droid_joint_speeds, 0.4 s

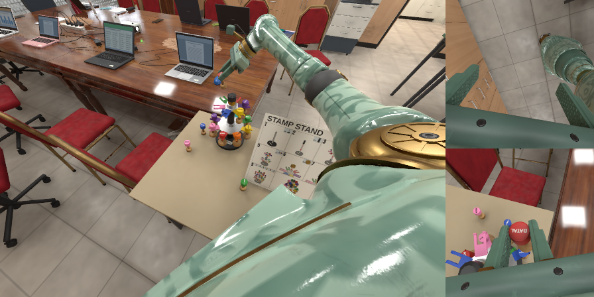R joints 66 51 -38 57 121 -91 143, 621 -419 1088, 46 52 -72, 82 -56 12, 26. L joints 121 2 56 113 1 135 1, 169 502 1313, 0 0 -100, 0 -100 0, 110. Torso joints 393. Base. Head -37 53. Camera 108 -45 1422, 49 -36 -79, -60 -80 0

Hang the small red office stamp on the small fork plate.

[-0.65, 0.28, 0.35, 0.10, 0.29, 0.49, -0.22, 0.85, 0.00, 0.00, 0.00, 0.00, 0.00, 0.00, 0.00, 0.00, 0.000, 0.000, 0.000, 0.000, 0.00, 0.00]
